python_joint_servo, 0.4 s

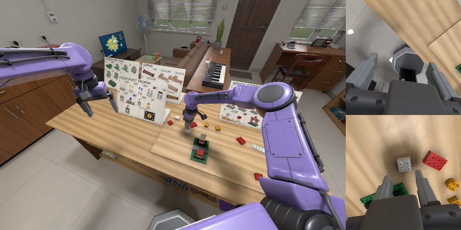R joints 116 29 37 80 -36 -70 6, 580 -247 94, -1 0 -100, 68 -73 -1, 45. L joints 149 8 21 77 9 -90 45, 560 178 334, 0 0 -100, 0 -100 0, 94. Torso joints 712. Base. Camera 129 -20 671, 69 -18 -70, -25 -97 0
right.servo_j([2.028, 0.512, 0.637, 1.401, -0.636, -1.217, 0.112])
right.gripper.move(0.045)
left.servo_j([2.596, 0.135, 0.358, 1.353, 0.158, -1.569, 0.789])
left.gripper.move(0.094)
torso.move(0.712)
base.move(0.000, 0.000, 0.000)

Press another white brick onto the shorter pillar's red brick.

right.servo_j([2.010, 0.508, 0.636, 1.392, -0.649, -1.190, 0.110])
left.servo_j([2.595, 0.135, 0.359, 1.351, 0.159, -1.570, 0.790])
